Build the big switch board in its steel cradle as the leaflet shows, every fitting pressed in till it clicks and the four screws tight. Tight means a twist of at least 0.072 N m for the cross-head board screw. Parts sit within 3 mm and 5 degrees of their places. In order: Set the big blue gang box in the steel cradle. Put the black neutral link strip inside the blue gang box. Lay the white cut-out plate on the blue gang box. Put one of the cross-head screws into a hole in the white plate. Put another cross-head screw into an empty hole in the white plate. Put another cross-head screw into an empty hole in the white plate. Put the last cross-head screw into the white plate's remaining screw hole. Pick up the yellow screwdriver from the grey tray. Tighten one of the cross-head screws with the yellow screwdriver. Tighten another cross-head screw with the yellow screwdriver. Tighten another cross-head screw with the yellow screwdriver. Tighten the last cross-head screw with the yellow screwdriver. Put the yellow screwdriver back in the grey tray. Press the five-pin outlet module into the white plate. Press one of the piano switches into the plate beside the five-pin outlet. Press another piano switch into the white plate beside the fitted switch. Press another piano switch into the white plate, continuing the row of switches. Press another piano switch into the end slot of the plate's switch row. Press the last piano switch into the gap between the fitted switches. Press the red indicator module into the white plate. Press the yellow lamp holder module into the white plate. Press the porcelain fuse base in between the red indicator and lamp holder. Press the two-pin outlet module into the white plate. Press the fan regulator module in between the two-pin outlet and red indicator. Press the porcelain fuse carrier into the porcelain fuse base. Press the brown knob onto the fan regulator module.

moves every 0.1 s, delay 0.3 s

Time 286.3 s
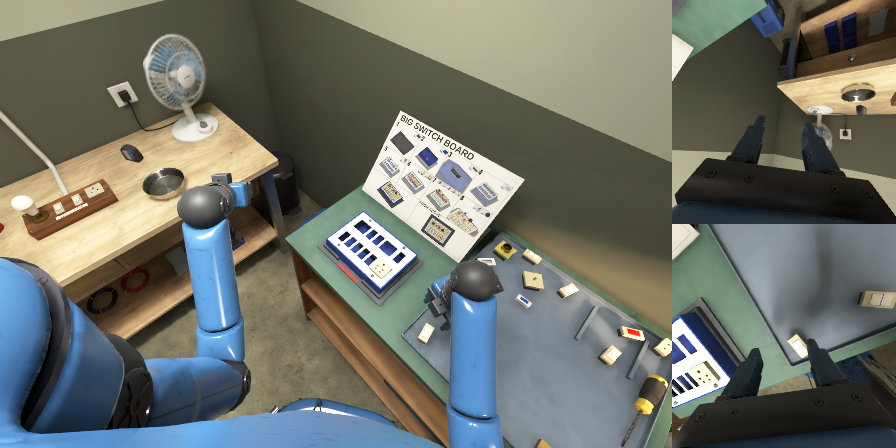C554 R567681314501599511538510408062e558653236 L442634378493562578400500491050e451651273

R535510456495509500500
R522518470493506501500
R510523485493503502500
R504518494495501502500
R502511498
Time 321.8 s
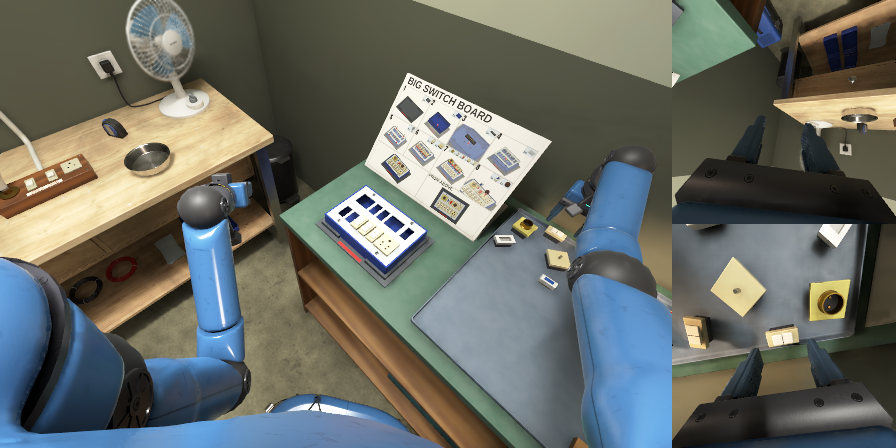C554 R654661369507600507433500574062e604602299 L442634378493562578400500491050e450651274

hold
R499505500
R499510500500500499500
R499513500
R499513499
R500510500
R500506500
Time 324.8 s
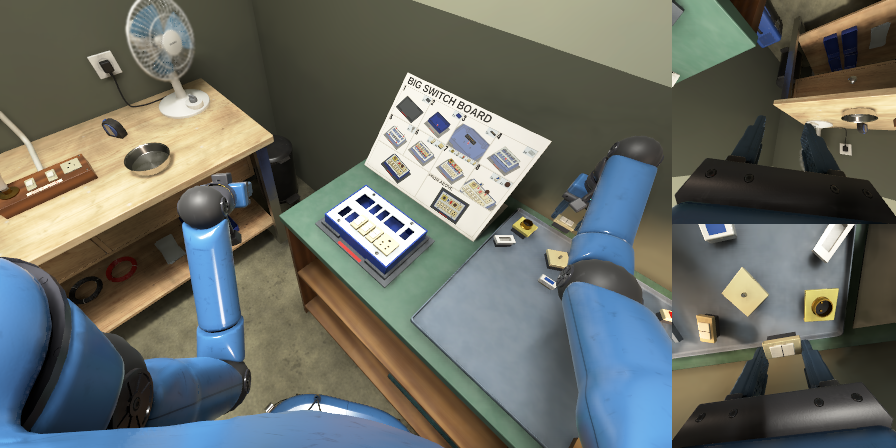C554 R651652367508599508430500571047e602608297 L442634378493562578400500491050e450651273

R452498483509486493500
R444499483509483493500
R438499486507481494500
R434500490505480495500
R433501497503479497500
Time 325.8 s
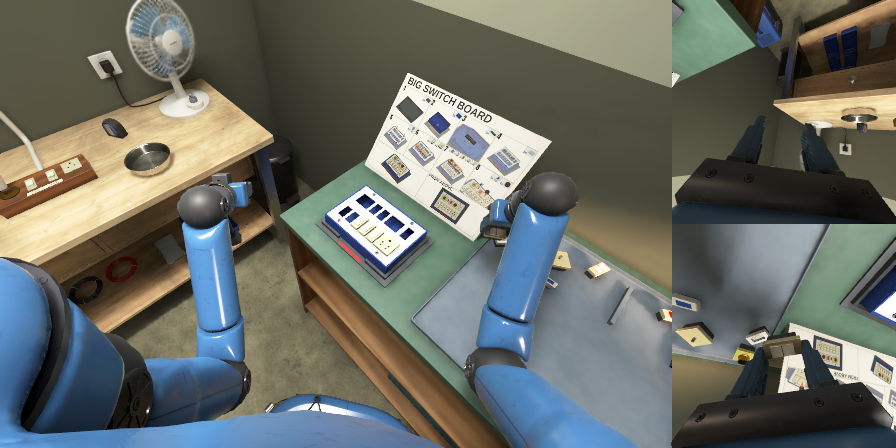C553 R594646356511593536402504521047e570642275 L442634378493562578400500491050e450651274

R435501523497478499500
R436500522496479499500
R437499522495480498500
R436499522494480498500
R437500521492481498500
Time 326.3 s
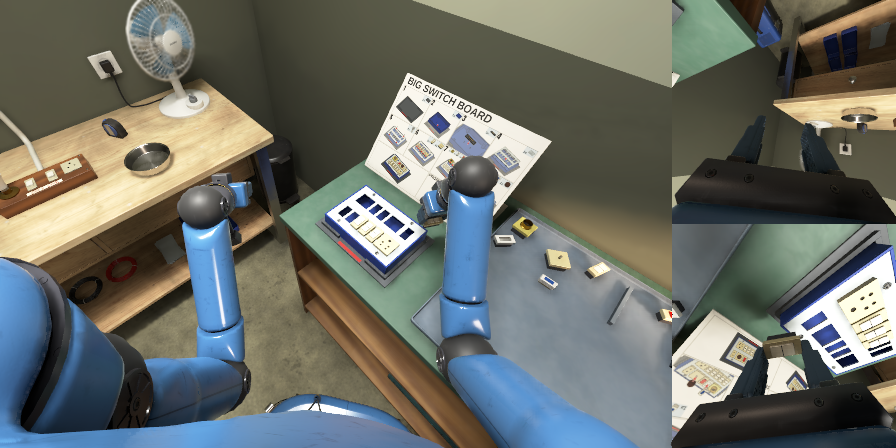C554 R558647366498594535403507477047e558639281 L442634378493562578400500491050e450651273

R439501520490483498500
R443502518489486498500
R452504515490489498500
R467510511494493498500
R482514506498496499500
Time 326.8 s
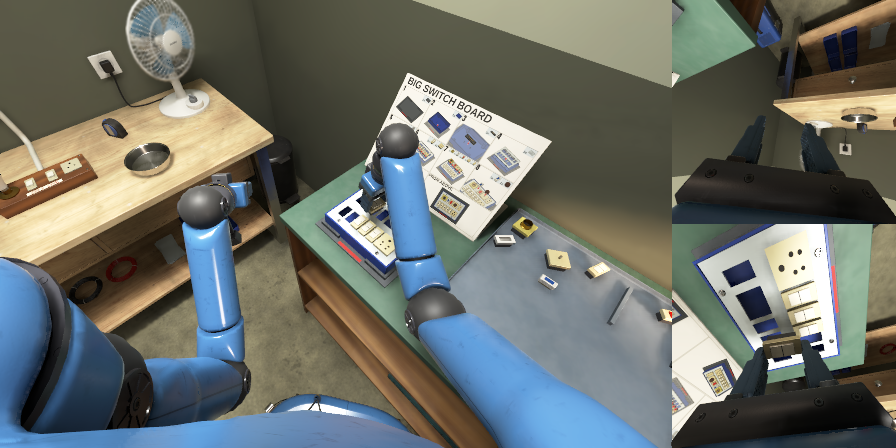C554 R523647378492598518418504443047e543625297 L442634378493562578400500491050e450651273

R493513503
R499509501
R500505500
hold
R500501500
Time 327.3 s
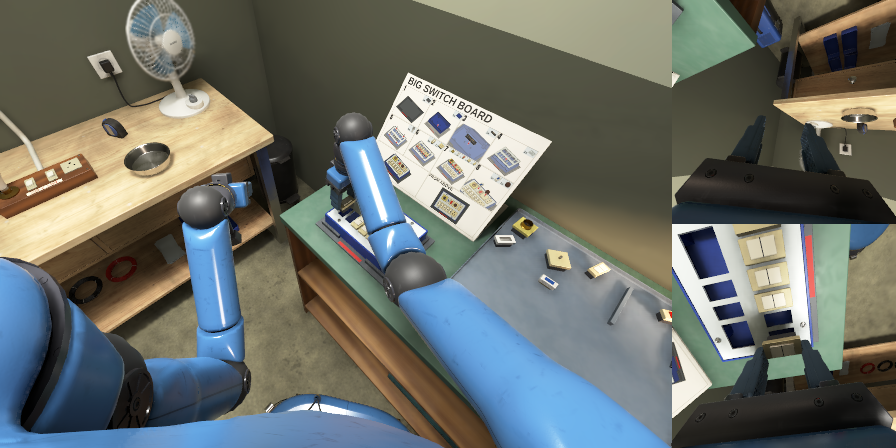C554 R507653383494600507426500433047e535612305 L442634378493562578400500491050e451651273

hold
hold
hold
hold
R500502500
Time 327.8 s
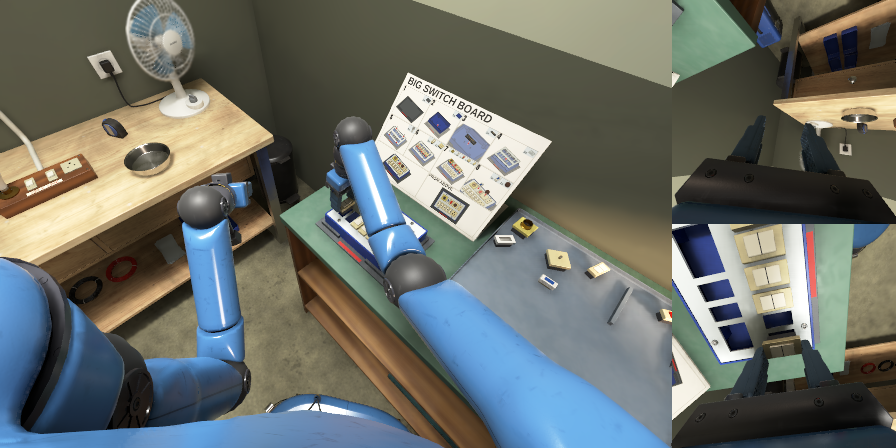C554 R507654383494600507425500433047e535613304 L442634378493562578400500491050e450651273

R500506500
R500509500501499501500
R500510500
R501511500500500500500
R500512500
R500512500
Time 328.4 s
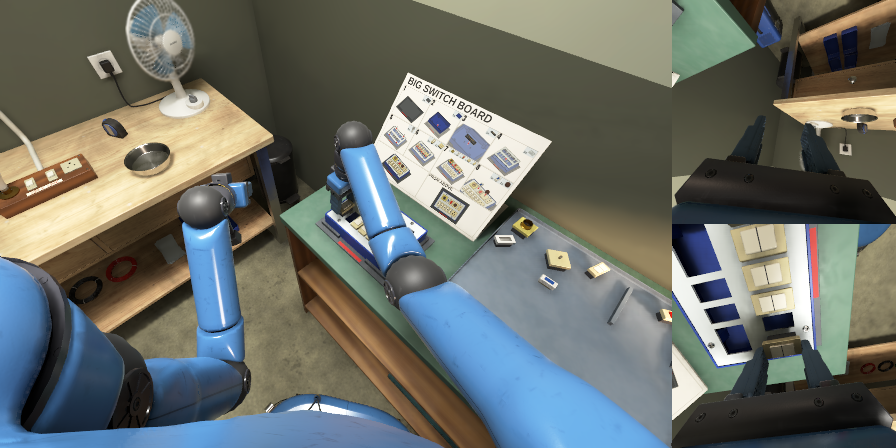C554 R507658383493599508426500433047e535614304 L442634378493562578400500491050e451651273

R500514499
R500515499
hold
hold
R500507500
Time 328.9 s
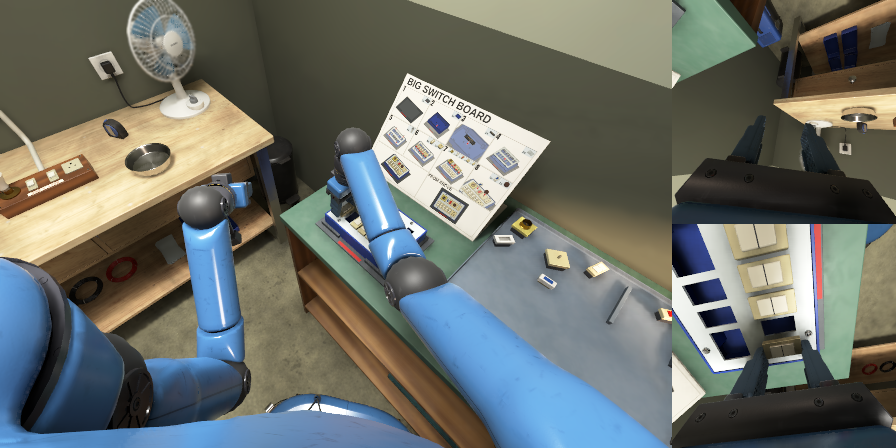C553 R507661385493599509426501433047e535614305 L442634379493562578400500491050e451651275

R500501500499500500510
R500500500500500500509
hold
hold
R500499499
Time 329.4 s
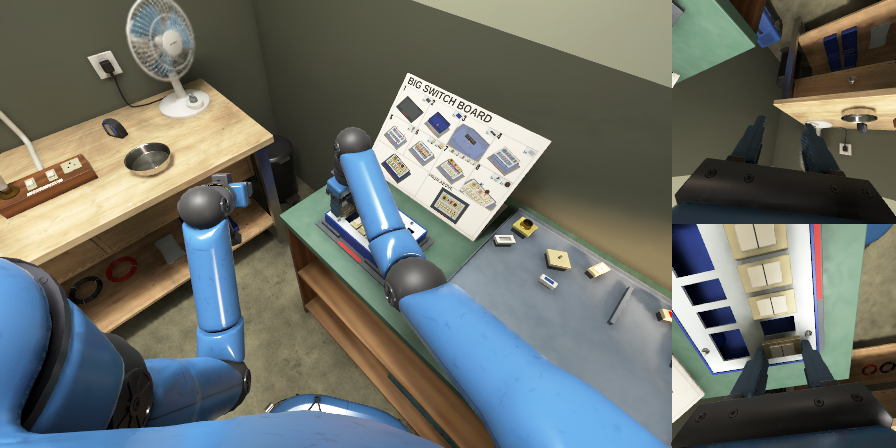C554 R507660384493599508426501433047e535614304 L442634378493562578400500491050e451651273

hold
hold
hold
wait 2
R501489499
R505478498500500500506
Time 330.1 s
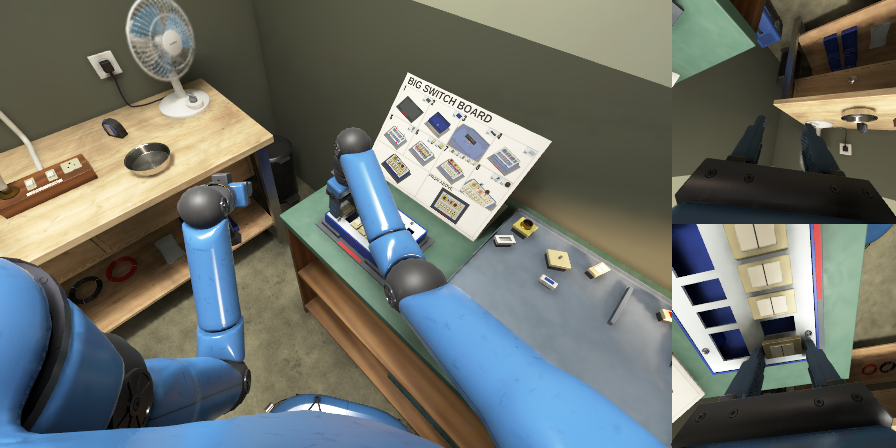C554 R507661384493599508426501433056e535615303 L442634378493562578400500491050e450651273

R523476492501501501500
R543481485503502501500
R555489481507503501500
R560496481511503501500
R561500480511504501500
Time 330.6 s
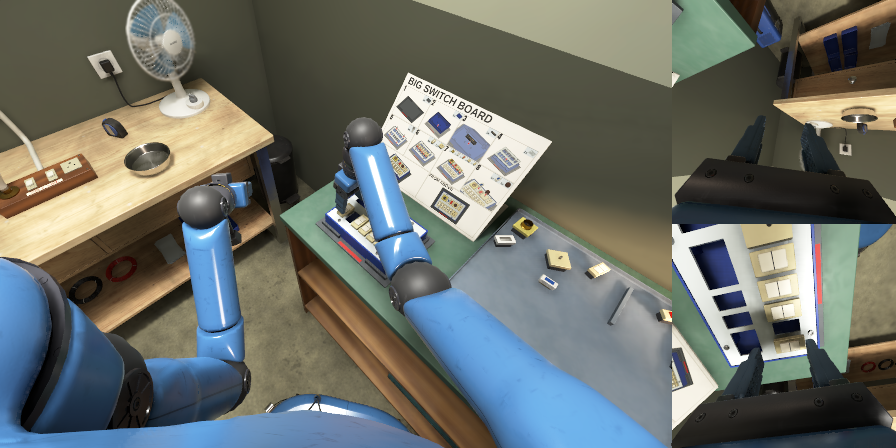C554 R515652381493599510425501434062e538616302 L442634378493562578400500491050e451651273

R560500479509504500500
R560500479507504498500
R561501479506504497500
R561501479504505497500
R562500479503505496500
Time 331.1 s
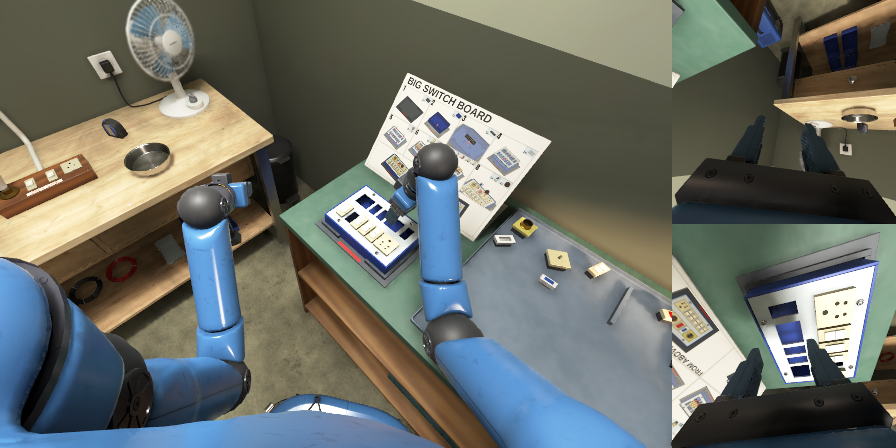C554 R547650370493596528421512440062e553635287 L442634378493562578400500491050e450651274

R562500479502505495500
R562500479501505495500
R562500479499506496500
R562500481498506496500
R563500483498505496500
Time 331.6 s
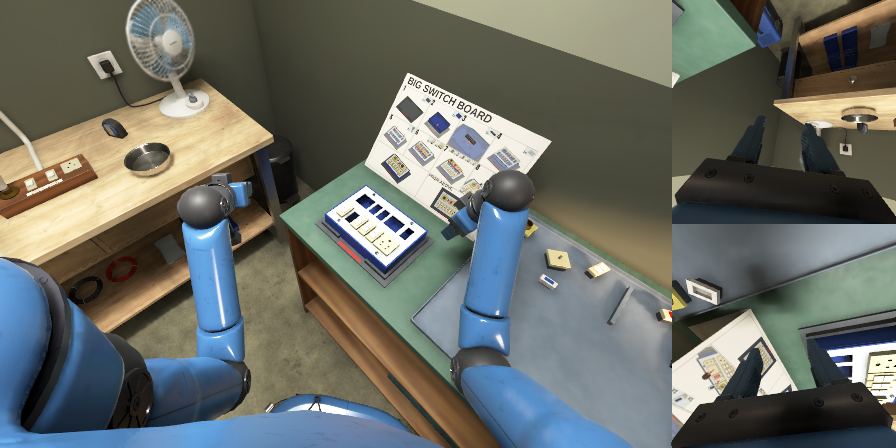C554 R581650358502594535417521449062e565642275 L442634378493562578400500491050e450651274

R564500485497505496500
R564500487496506496500
R563501488495505497500
R564500489495505498500
R564500490494505500500
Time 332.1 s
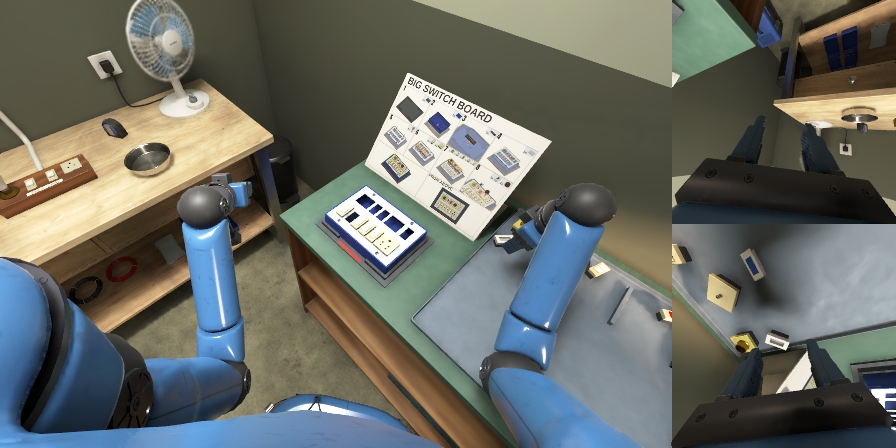C554 R616650349511594531414525456062e577641273 L442634378493562578400500491050e450651274

R563500491492504502500
R560501491490504504500
R552504492489503506500
R543509493489502508500
R529514494491502507500
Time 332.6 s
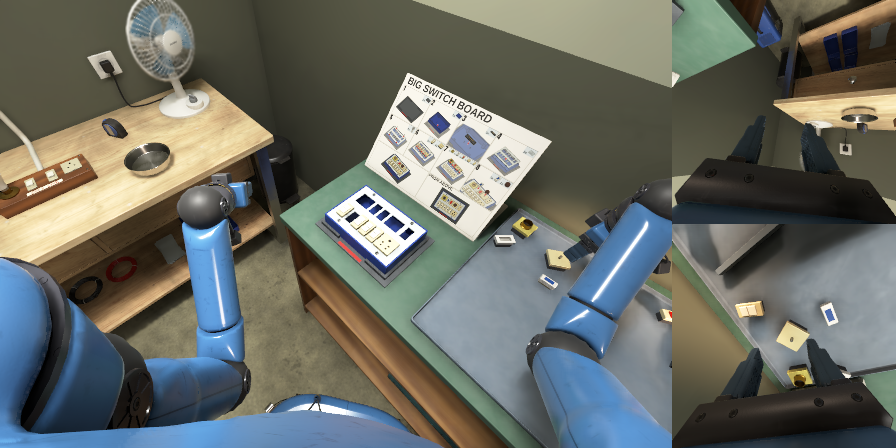C554 R651651343512598517410518461062e595632278 L442634378493562578400500491050e450651274

R513518496494501505500
R503517499497500502500
R501511500499500500500
R500506500
R500503500500500500500
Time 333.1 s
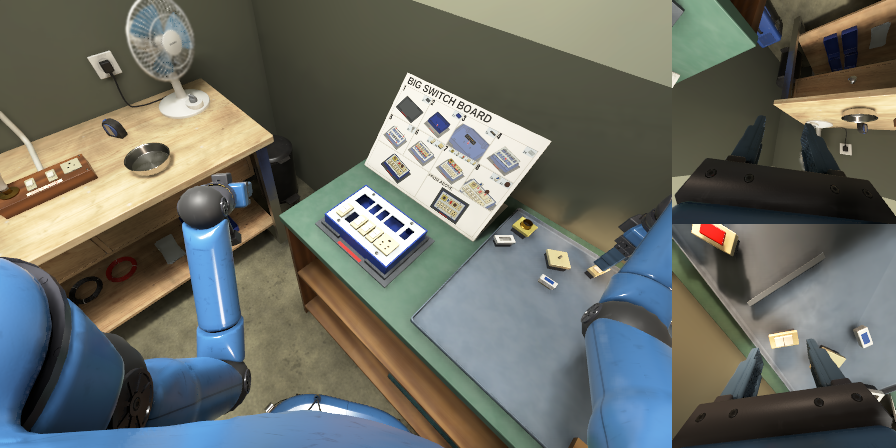C554 R667658339500600501407500462062e610615284 L442634378493562578400500491050e450651273

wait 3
R499500500
hold
hold
R500501500
R500505500
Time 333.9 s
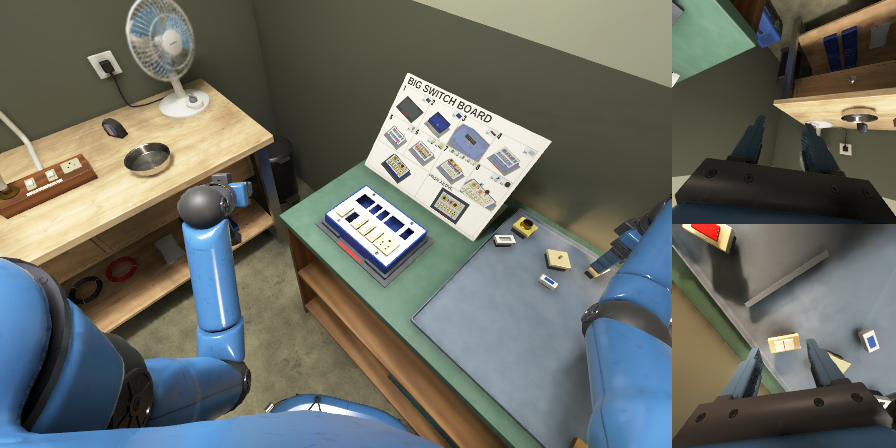C554 R667661339500600500407500462062e611615284 L442634378493562578400500491050e450651273

R499510500
R499513500
R500513500
R500510500
R500505500
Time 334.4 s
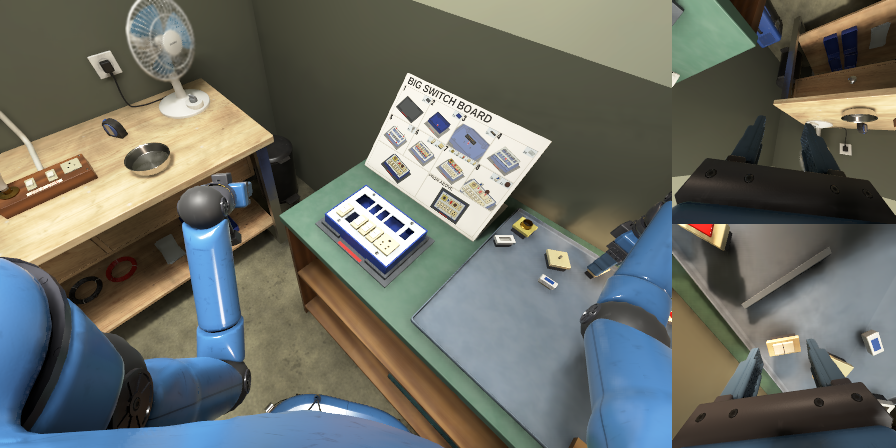C554 R667664340500600500407500462062e610615284 L442634378493562578400500491050e450651273

R500502500
hold
hold
R500499500500500500460
R500500500500500500460
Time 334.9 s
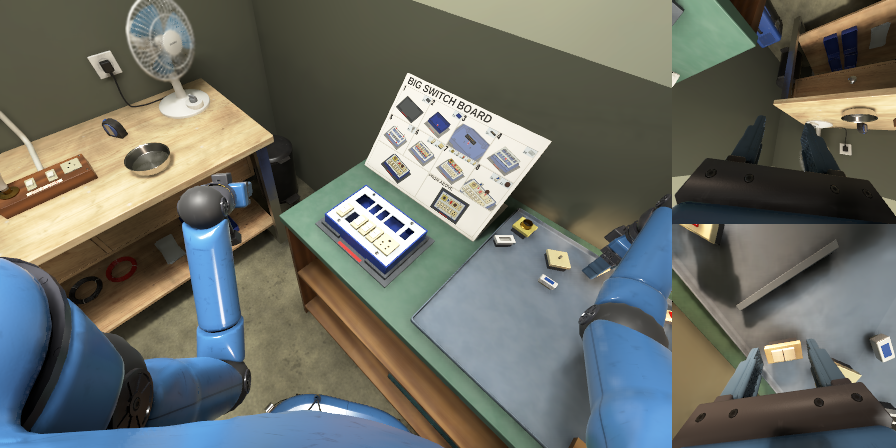C554 R667668340500600500407500462062e610616284 L442634378493562578400500491050e450651273

R500500499500500500460
hold
R500499500500500500460
R500499500500500500490
R499500500500500500490
R499500500500500500490
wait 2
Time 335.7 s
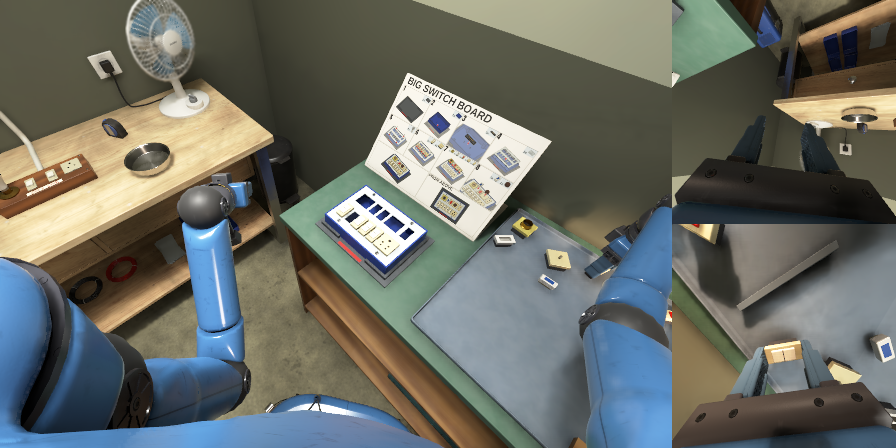C554 R667668340500600500407500462047e610615284 L442634378493562578400500491050e450651273

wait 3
R500488500
R500476500501500499500
R496463502505500495500
R490455505509499491500
R473462509510498491500
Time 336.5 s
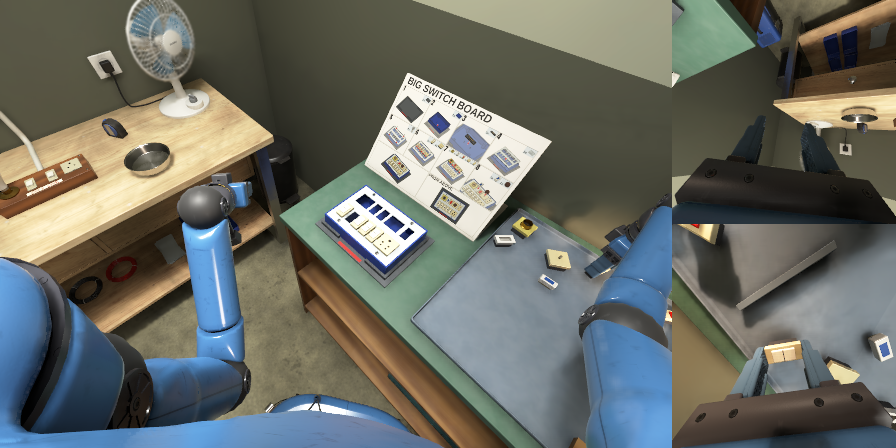C554 R667666340500600500407500462047e610615284 L442634378493562578400500491050e450651273

R454477514510497492500
R443490517509497494500
R438497518508496497500
R437500517507496499500
R438500516506496500500
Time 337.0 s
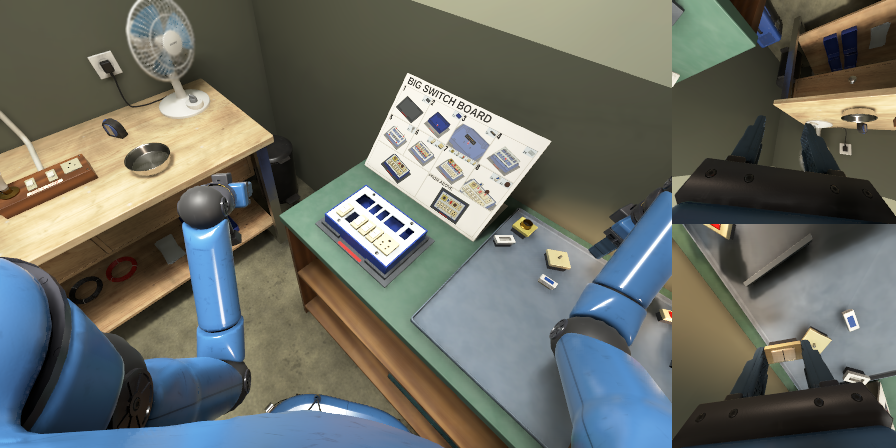C553 R655647344514598516410519461047e600626281 L442634378493562578400500491050e450651274

R437500516504495501500
R436501517504495502500
R436501517503495502500
R437500516502494503500
R437500515501494504500
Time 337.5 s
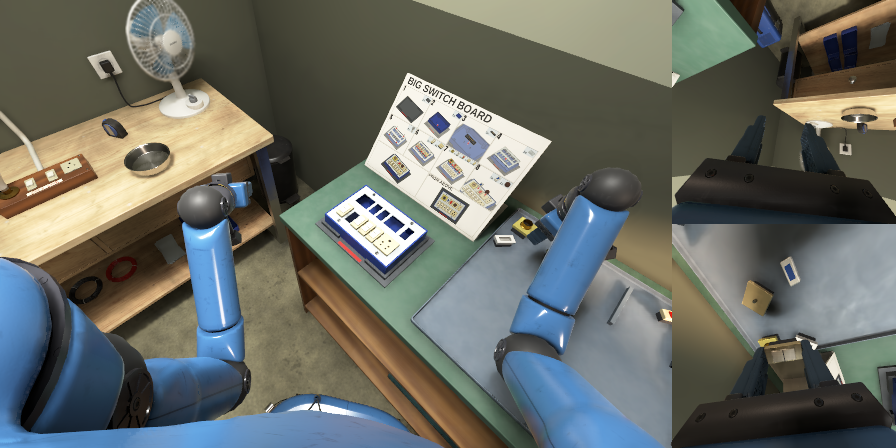C553 R621646353516594529414527457047e582637278 L442634378493562578400500491050e450651274

R436500515501495504500
R436500515501495503500
R437500515500494503500
R438500514499494504500
R438500514499495504500
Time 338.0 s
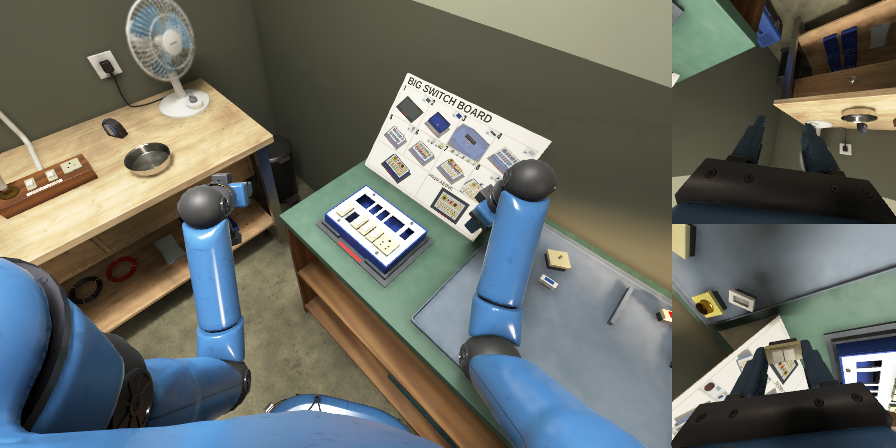C554 R586646362508594534417525450047e568639280 L442634378493562578400500491050e450651274

R437500514498495504500
R437499514496495503500
R438499513495496502500
R438500513494496502500
R443502511490497501500
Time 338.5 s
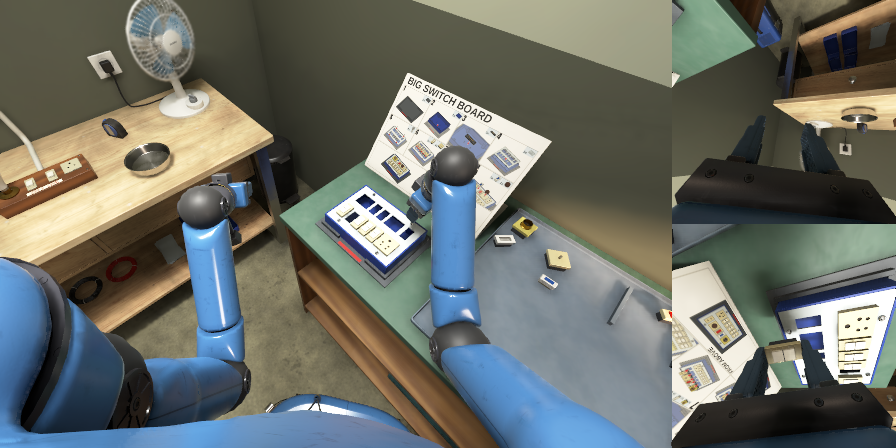C554 R551647370499595532421519442047e555636285 L442634378493562578400500491050e450651273

R450504508485497498500
R465509505485498497500
R481513501487499497500
R493513499492500498500
R499509499496500499500
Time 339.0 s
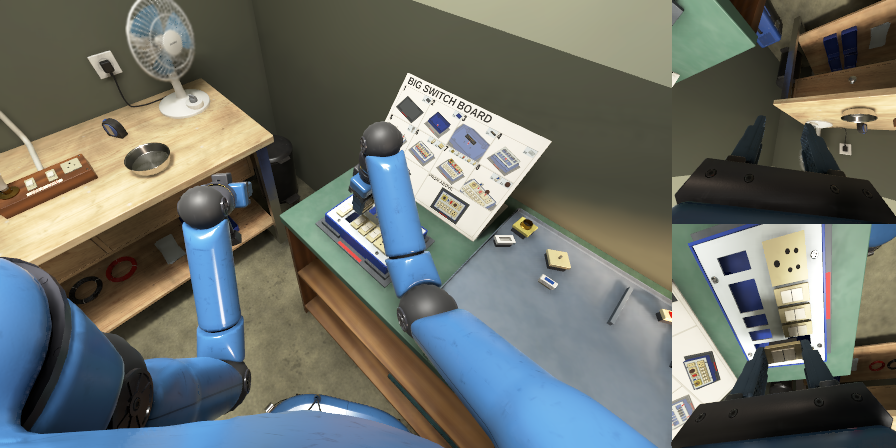C554 R519648377497599514425507434047e540623298 L442634378493562578400500491050e451651274

R501505500
R501502500
R500501500
hold
hold
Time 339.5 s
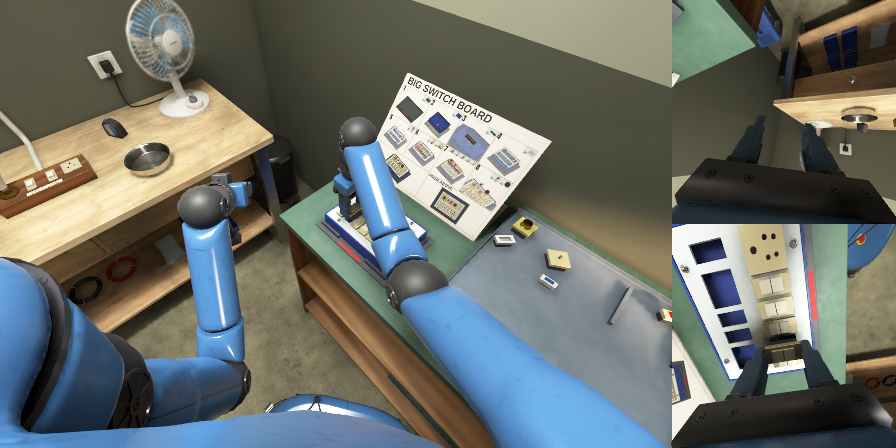C554 R513654377500600500426500433047e536615303 L442634378493562578400500491050e450651273

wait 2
R500503499
R500506499
R500509500
R500510500
R500512500
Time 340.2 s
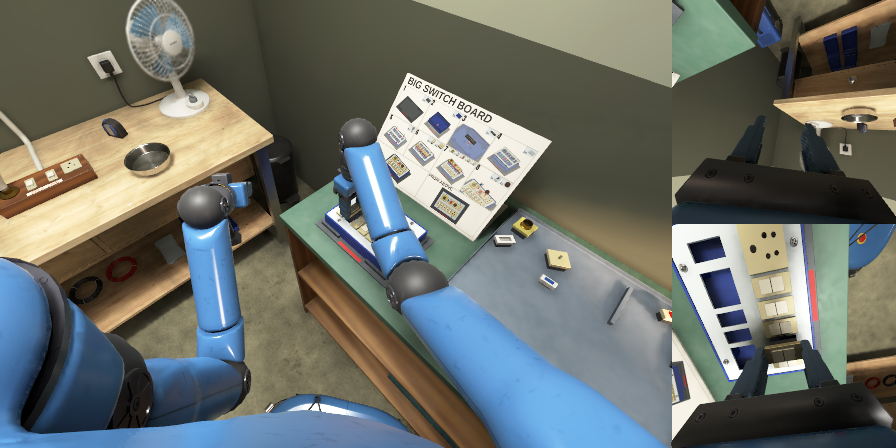C554 R513655377500600500426500433047e536616303 L442634378493562578400500491050e450651273

R500513500
R500512500501500501500
R500513499
R500514499
hold
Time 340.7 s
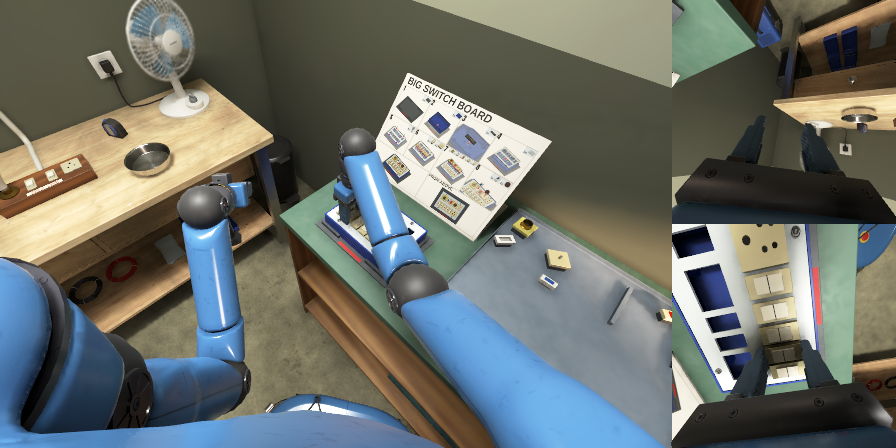C554 R513660377500600500426500433047e536617302 L442634378493562578400500491050e450651274

hold
hold
R500507500
R500501500499500499510
R500500500499500499509
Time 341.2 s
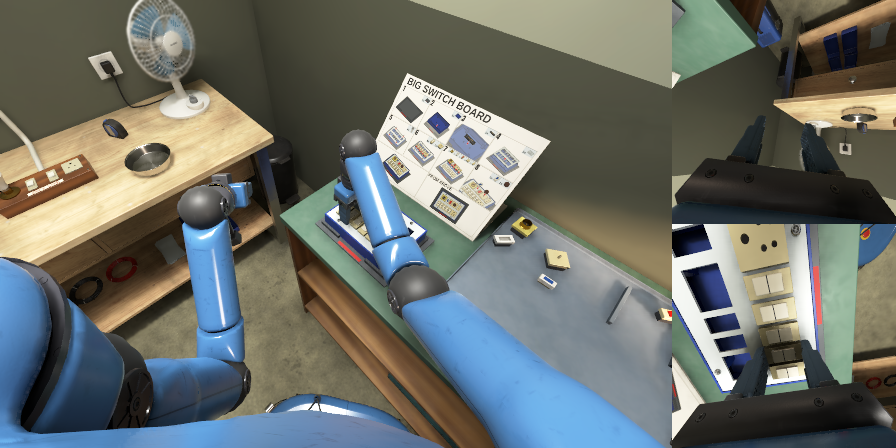C553 R513661378499600501426500433047e537618302 L442634379493562578400500491050e450651274

hold
hold
hold
hold
hold
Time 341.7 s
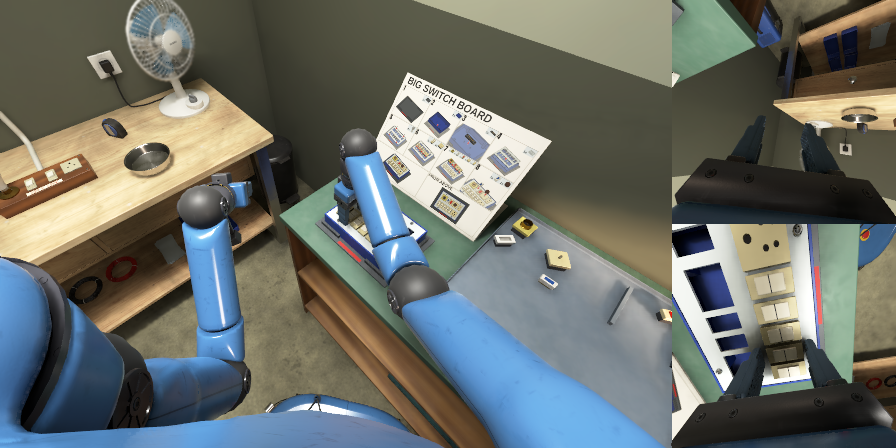C554 R513660377499600500426500433057e536617302 L442634378493562578400500491050e450651274

hold
R502488499503500501506
R506478499506501502500
R521478495511503503500
R537483490515504503500
R549489485515506503500
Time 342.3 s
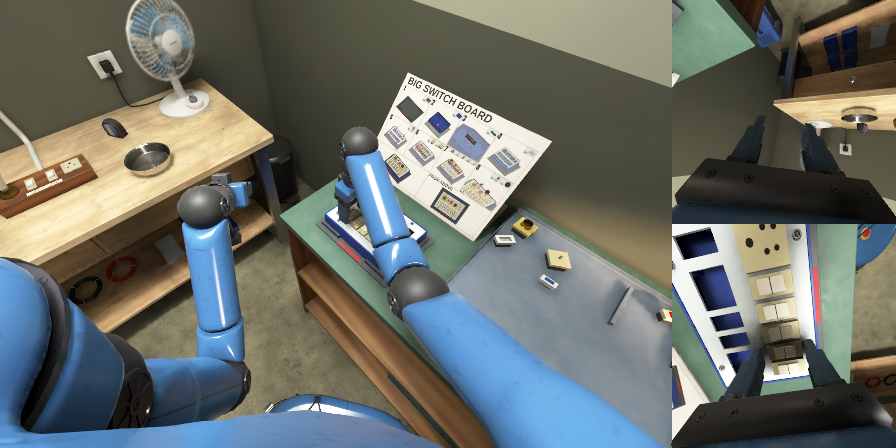C554 R514657377499600503426501433056e537618301 L442634378493562578400500491050e451651273

R558495482512507502500
R563499480509508500500
R564500479507510499500
R565500478505510499500
R566500477504511499500
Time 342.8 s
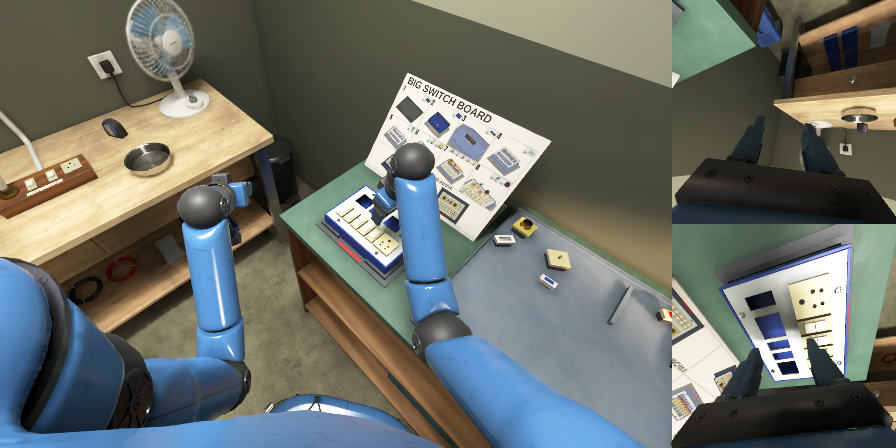C553 R538650370496596528419513443062e548634287 L442634378493562578400500491050e450651274

R565500477502512498500
R566501477501512498500
R566501477501512498500
R566500476500512497500
R565500476499512497500
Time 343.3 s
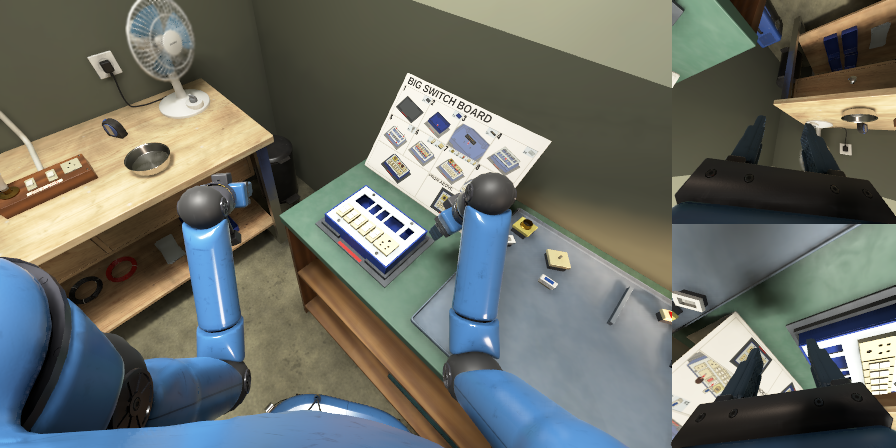C553 R574650357504593536409518462062e562643274 L442634378493562578400500491050e450651274

R565500476499513498500
R566500476499513498500
R566500476499513499500
R565500475498512499500
R565500475497512499500
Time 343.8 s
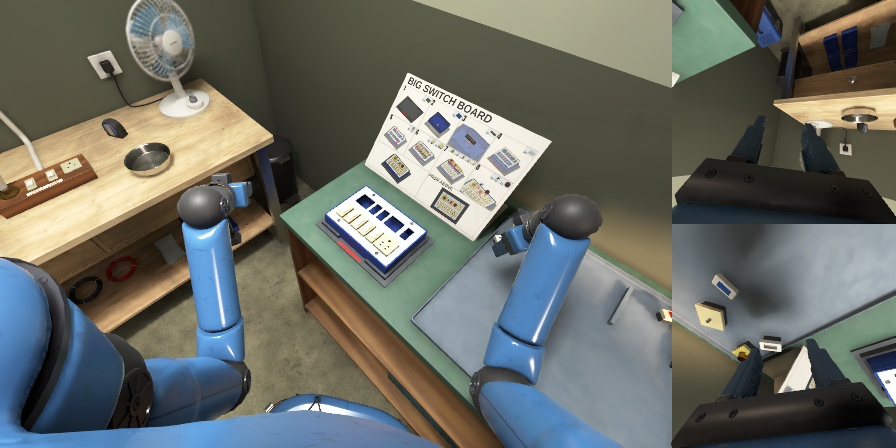C554 R610650344515593534404521484062e573645267 L442634378493562578400500491050e450651273

R564500475496512500500
R564500475496512502500
R564500475495511503500
R564500475494510503500
R563500474494510505500
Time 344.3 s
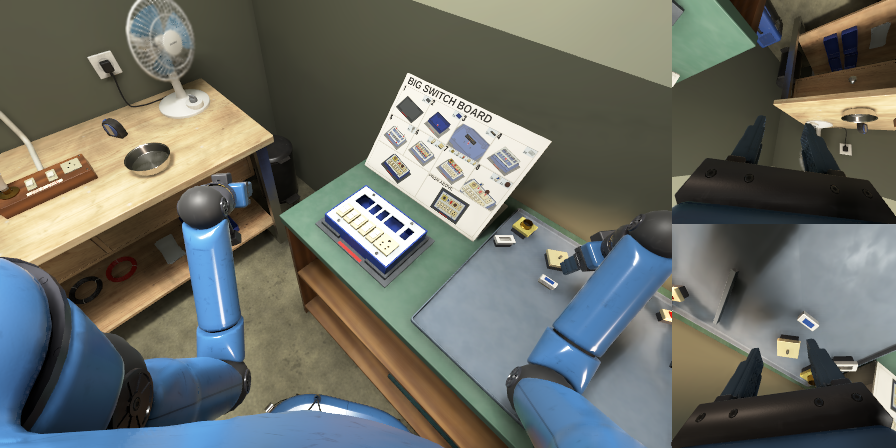C554 R645650330521595525402521504062e587641267 L442634378493562578400500491050e450651273

R562499474493510507500
R556501476492508509500
R545503481493506510500
R537505484493505510500
R528511487495503507500
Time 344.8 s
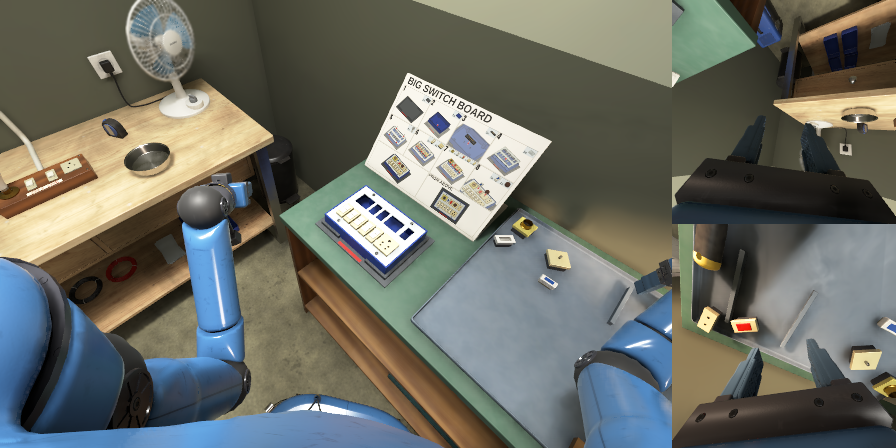C554 R679651316513599510403511521062e609628269 L442634378493562578400500491050e450651274

R517518492497502503500
R508519497499501501500
R502513499
R500507500
R500504501
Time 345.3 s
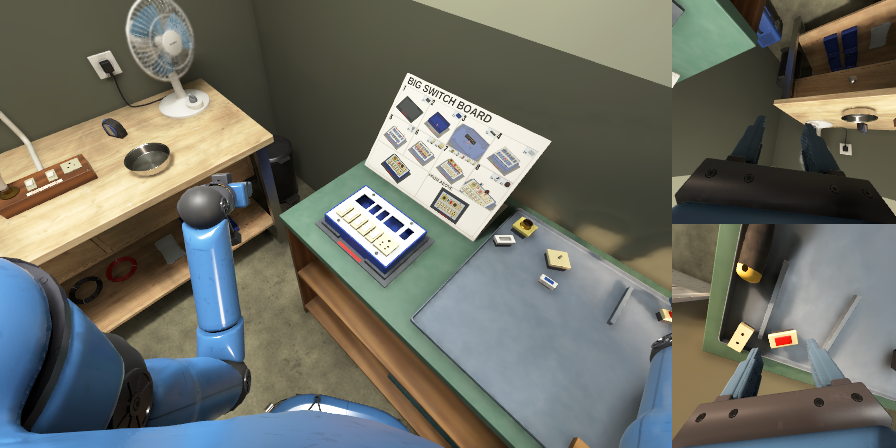C554 R695658309500600500404500527062e625609270 L442634378493562578400500491050e450651274

hold
R500500500
hold
hold
hold
R500505500
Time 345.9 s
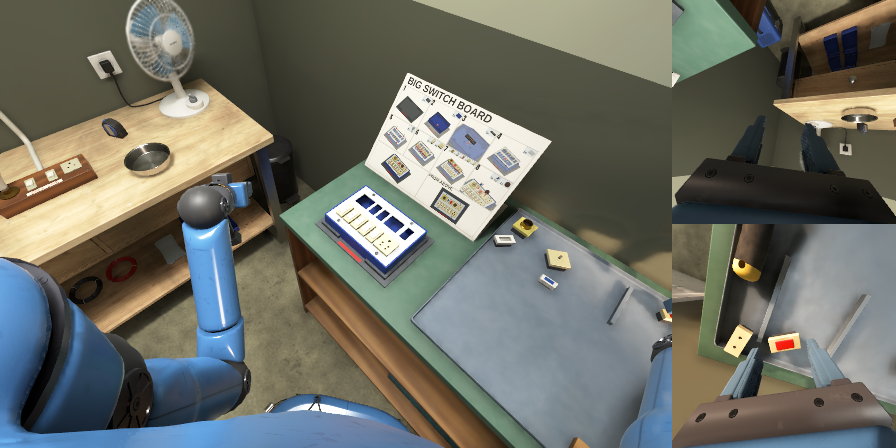C554 R695661309500600500404500527062e625609270 L442634378493562578400500491050e450651273

R499511500
R499515500
R499515500
R500511500
R500507500
R500502500500501500500
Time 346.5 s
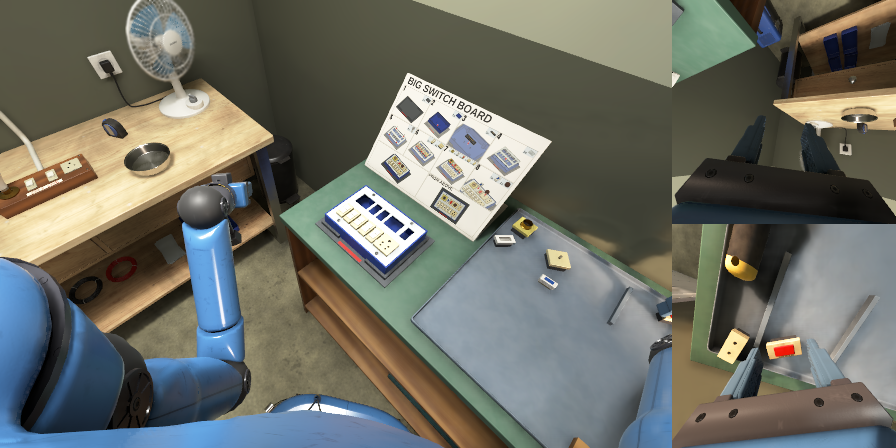C554 R695666309500600500404500527062e625610270 L442634378493562578400500491050e450651273

hold
hold
R500500499500500500460
R500500499500500500460
R500500500500500500460
R500500500500500500460
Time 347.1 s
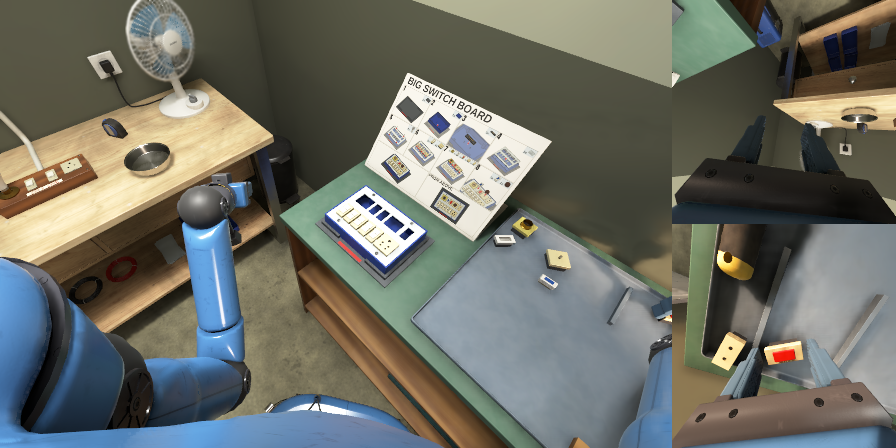C554 R695668309500600500404500528062e625610270 L442634378493562578400500491050e450651274

R500500500500499500490
R500500500500500500490
R500500500500500500490
hold
hold
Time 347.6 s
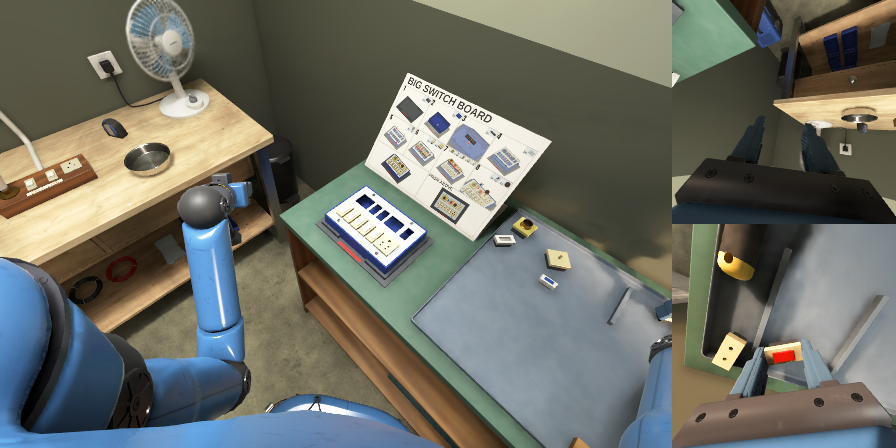C554 R695669309500600500404500527047e625610270 L442634378493562578400500491050e450651274

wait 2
R500489500
R499475500
R494459503502499497500
R486451508503497494500
R474464514505495491500
R463482518507494489500
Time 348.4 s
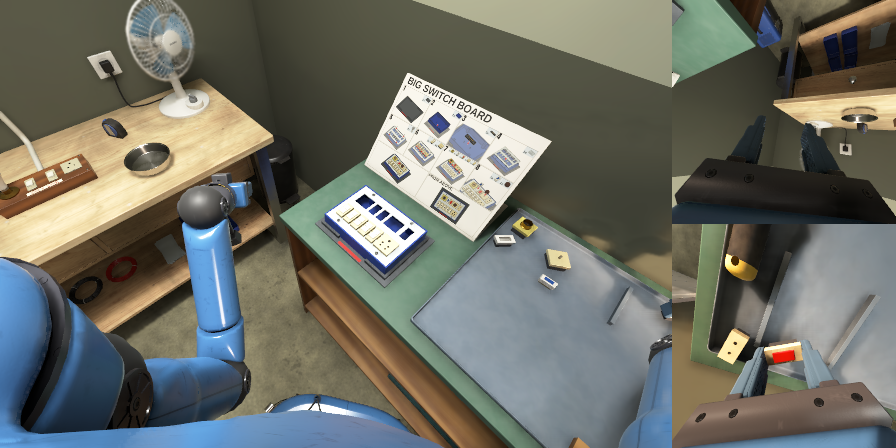C554 R695663309500600500404500527047e625610270 L442634378493562578400500491050e450651273

R455493522507493490500
R449497525507492491500
R443499527506491493500
R441500528505489495500
R441500528505488497500
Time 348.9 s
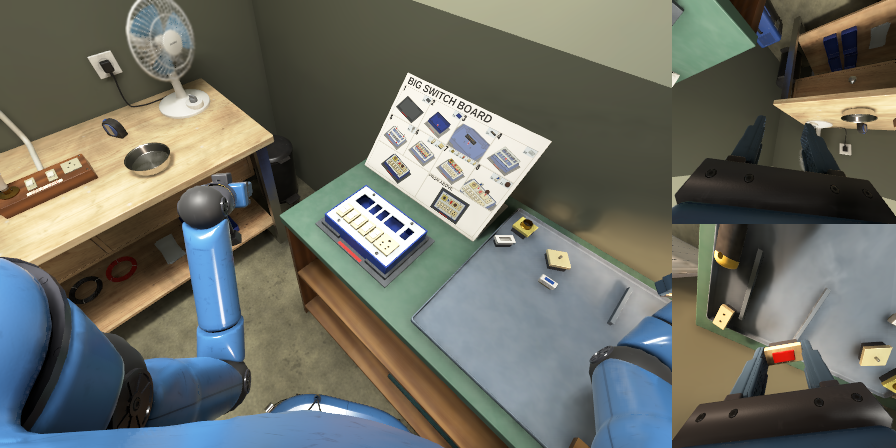C554 R679647317517598512403515519047e611626270 L442634378493562578400500491050e450651274

R440500527504488498500
R440500527503488498500
R440500527503488499500
R439500527502487500500
R439501527501487501500
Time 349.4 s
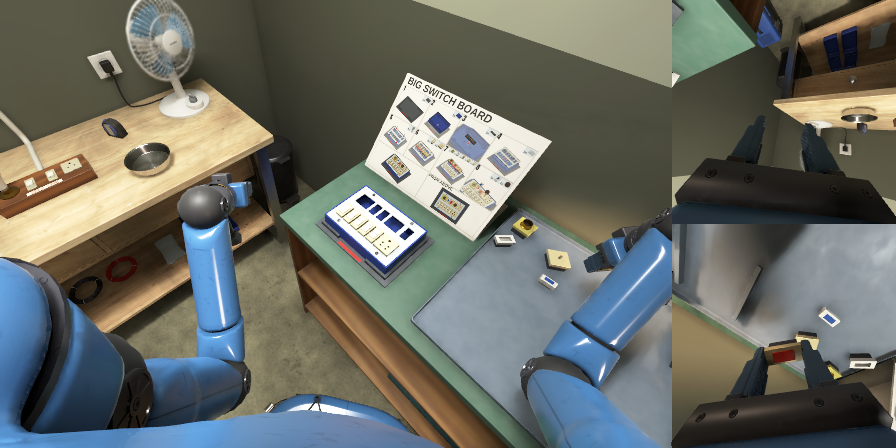C554 R647647332523594525403523501047e590638269 L442634378493562578400500491050e451651273

R439501527501487501500
R439500527501487501500
R439499526501487501500
R439500526500488502500
R440500526499488502500
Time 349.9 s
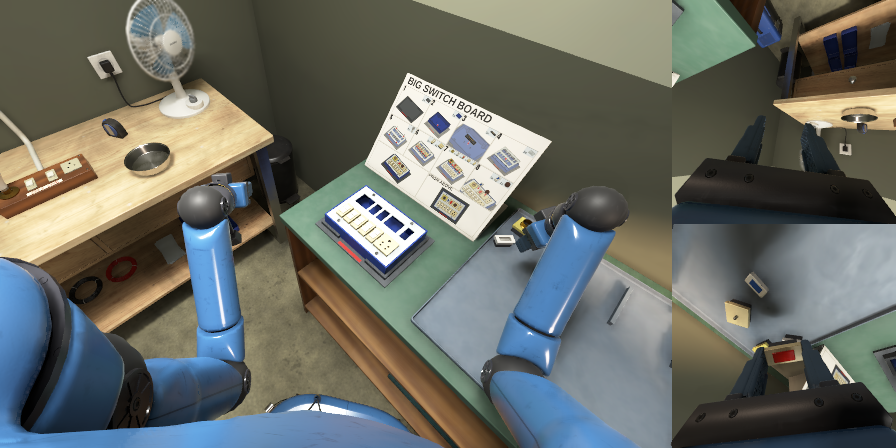C554 R614647347517593533405525479047e576642271 L442634378493562578400500491050e450651273

R440500525499488502500
R439500525498488502500
R439500525497489502500
R440500524496490502500
R440500524495490502500
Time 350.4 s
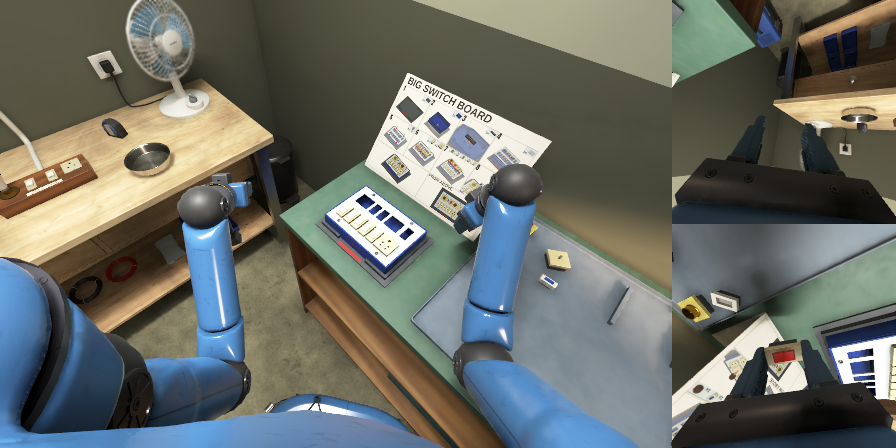C554 R580647362507593535412522457047e565640278 L442634378493562578400500491050e450651273

R442501522492491501500
R449503518487493500500
R461508513485495499500
R477513506485497499500
R490513501488499499500
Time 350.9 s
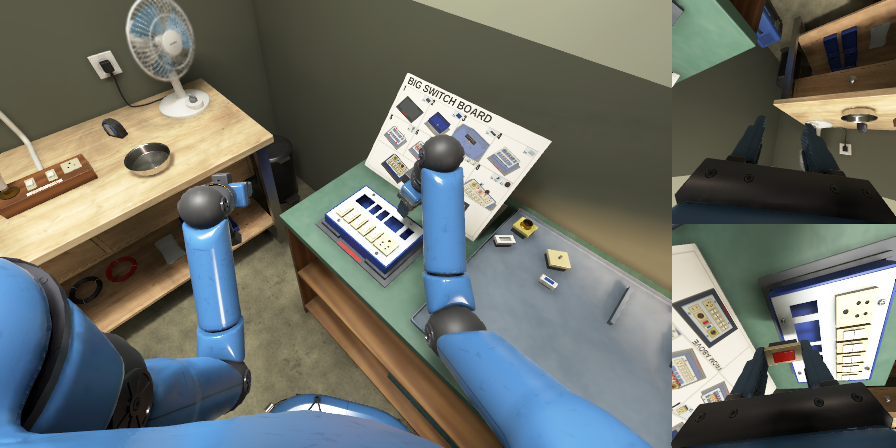C554 R547648375498597526422515439047e553631291 L442634378493562578400500491050e450651273

R498509499493500499500
R501505499496500499500
R501503499
R500501500
hold
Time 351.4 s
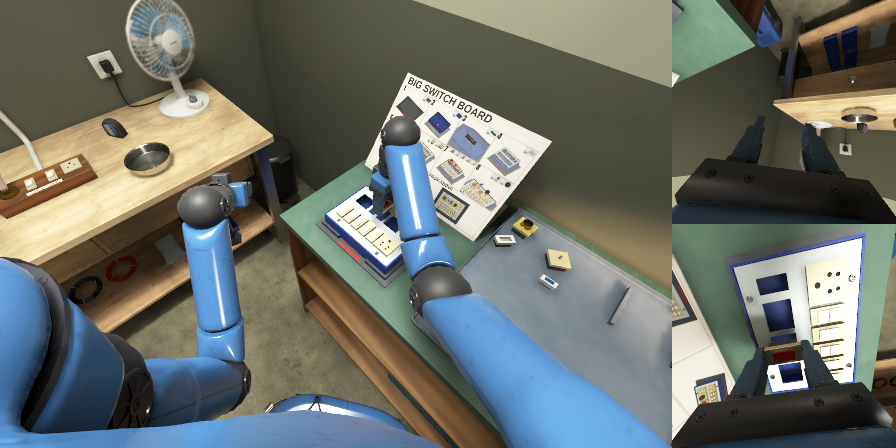C554 R535653378500600502425501433047e546619302 L442634378493562578400500491050e450651273

R500500500
hold
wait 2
R500503499
R500506499500500501500
R500509499
